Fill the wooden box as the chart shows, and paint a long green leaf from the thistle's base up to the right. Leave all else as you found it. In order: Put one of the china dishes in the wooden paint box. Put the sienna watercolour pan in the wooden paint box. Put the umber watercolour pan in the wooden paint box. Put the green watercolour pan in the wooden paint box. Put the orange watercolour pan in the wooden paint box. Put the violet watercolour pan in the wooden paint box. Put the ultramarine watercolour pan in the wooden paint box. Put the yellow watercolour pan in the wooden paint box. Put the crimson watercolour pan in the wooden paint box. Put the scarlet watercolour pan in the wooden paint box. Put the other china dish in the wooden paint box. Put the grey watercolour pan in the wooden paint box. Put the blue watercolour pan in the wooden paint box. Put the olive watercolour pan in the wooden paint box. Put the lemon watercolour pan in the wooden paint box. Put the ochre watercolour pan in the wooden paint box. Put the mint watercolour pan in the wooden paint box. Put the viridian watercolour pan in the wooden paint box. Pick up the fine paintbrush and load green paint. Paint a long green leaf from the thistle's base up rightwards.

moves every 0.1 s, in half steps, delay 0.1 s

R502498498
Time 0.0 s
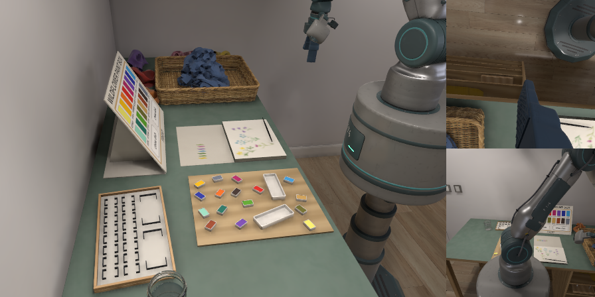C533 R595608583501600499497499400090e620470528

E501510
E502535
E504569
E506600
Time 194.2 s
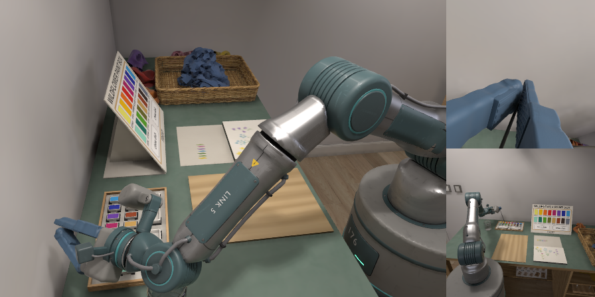C533 R428619366411513544527437573001e552550371

R511496514
R509496513
R503498505
R497498497
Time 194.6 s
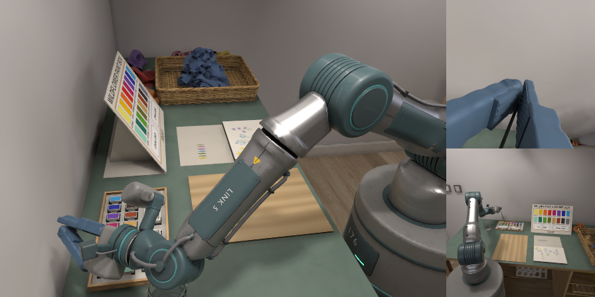C533 R430619368411513543526437573001e553548372

R494498492
R495494490
R499478496
R505460506
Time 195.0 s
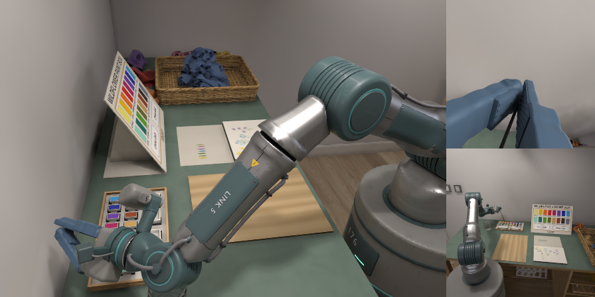C533 R428619366411513544527437573001e552550371

R517448528500506500500
R529446555500514500500
R541464583500522500500
R547484599500530500500
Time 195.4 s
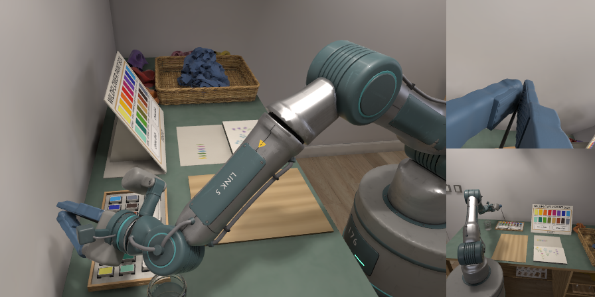C533 R431610371413513548530437572001e555542373

R549498605502534500500
R550498607502536500500
R552498607500536502500
R554498606500534502500
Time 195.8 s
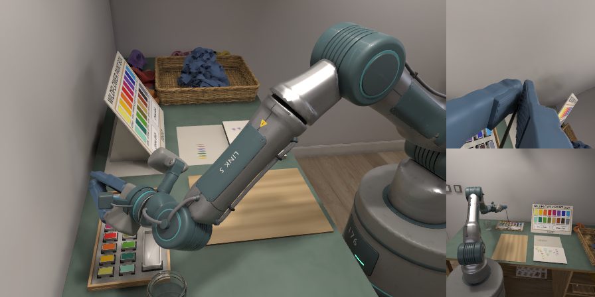C533 R441608393426512566545437563001e556538379

R555500604502534500500
R555500604502534500500
R555498603500534500500
R557498603500532500500
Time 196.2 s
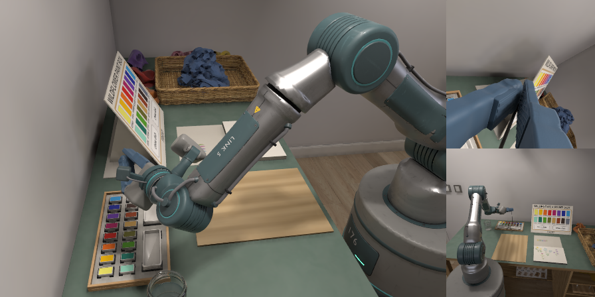C533 R452608415443511581559437550001e556536384

R558498601502532499500
R560498600503532501500
R559498599501532502500
R561498597500532500500
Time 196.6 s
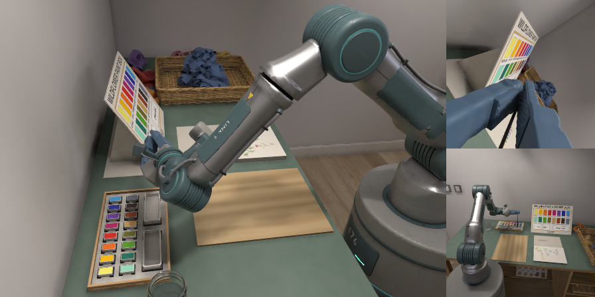C533 R464608436463511592569437535001e554534392

R561498597502530499500
R562498593503530501500
R564498592501530502500
R565498591500530500500
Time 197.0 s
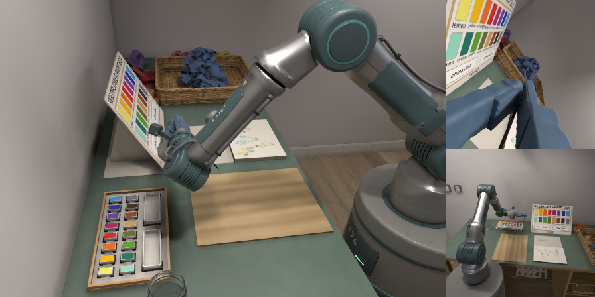C533 R477608457484510598575437518001e553533401

R567498593502530499500
R566498592501528499500
R566498590500528500500
R568496587501528501500
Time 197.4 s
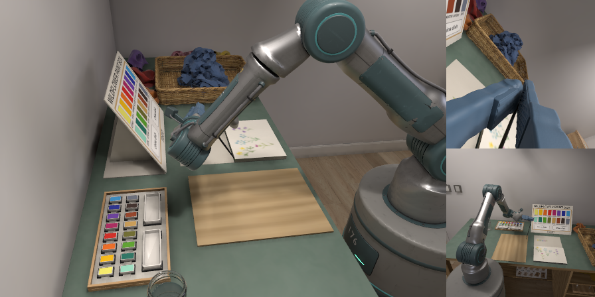C533 R491608477505509599577436502001e553533412

R570496586503528500500
R570498584501528498500
R570498583500528500500
R570496582502528501500
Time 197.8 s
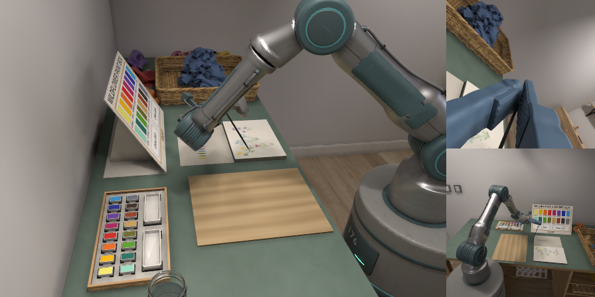C533 R506608496526508596575436485001e553533423

R573496582503528499500
R574498581503526499500
R573498577500526500500
R570504574500524500500
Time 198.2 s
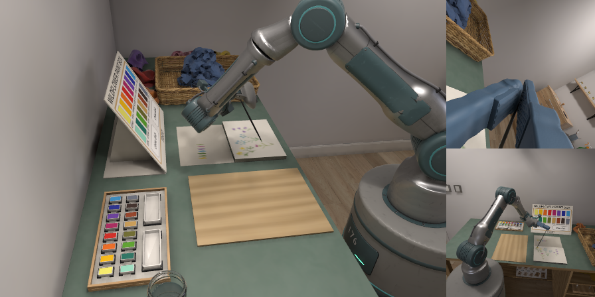C533 R521608514545507589571436470001e555535436

R562518563500520500500
R549534548502512498500
R533538531
R519534518500502500500
